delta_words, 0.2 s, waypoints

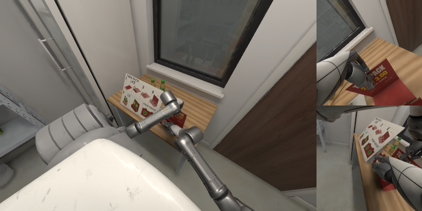R 70 699 337, -26 96 -9, -32 0 95, 40, tips 30 104 101, 29 155 104, 4 166 110, -19 156 105. L 144 649 523, 0 100 0, -70 0 -71, 0, tips 19 -44 121, 19 -58 123, 7 -49 68, -11 -46 60. Base. Head 45 48. Camera 798, 0 74 67, 100 0 0

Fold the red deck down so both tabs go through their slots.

R right 20 down 2 away 23 tipaway 0 open 1t500500500i500500500m500500500r500500500 L left 1 down 3 tipaway 0 open 1t500494498i501505498m500501500r500501501 B500500500
